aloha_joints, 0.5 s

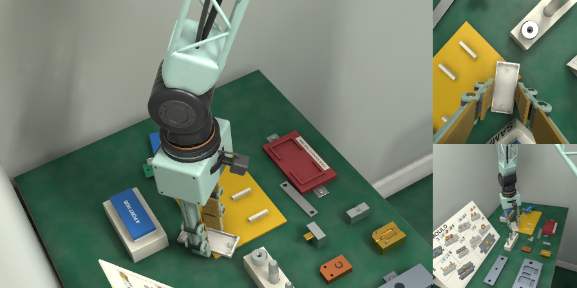R joints 39 47 112 -1 21 15, 583 -450 29, -1 0 -100, 80 61 -1, 43. Torso joints 155. Camera 836 198 996, -28 -62 -73, -87 49 -8
[0.680, 0.824, 1.958, -0.019, 0.363, 0.257, 0.25, 0.155]

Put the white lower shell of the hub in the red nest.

[0.680, 0.829, 1.962, -0.009, 0.348, 0.248, 0.21, 0.155]
